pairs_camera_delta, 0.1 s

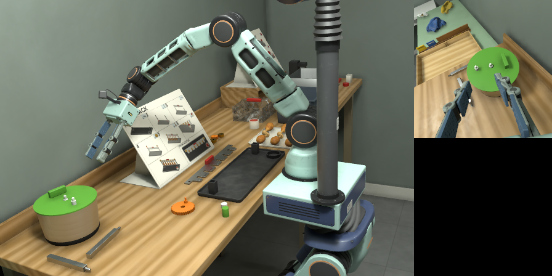R -341 48 1384, -44 86 -26, -72 -16 68, 52. Base. Camera 714, -9 -94 -34

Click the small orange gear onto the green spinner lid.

position x=+0 y=+0 z=+0 rotation rx=-0.1 ry=+0.1 rz=+0.1 | base forward=+0 left=-10 turn_left=-0.1
